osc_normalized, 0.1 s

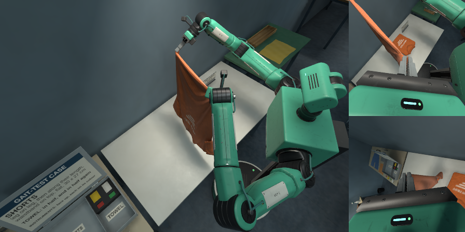R 729 -310 1548, 60 44 -67, 2 -84 -54, 3. L 452 -6 1558, 6 -69 -72, -99 7 -15, 4. Base. Camera 465 604 2240, 18 -54 -82, -96 -27 -4

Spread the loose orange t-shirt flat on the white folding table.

[0.012, -0.013, -0.007, 0.000, -0.012, -0.037, 0.91, -0.046, -0.077, -0.012, -0.026, 0.050, 0.022, 1.00, 0.000, 0.000, 0.000]
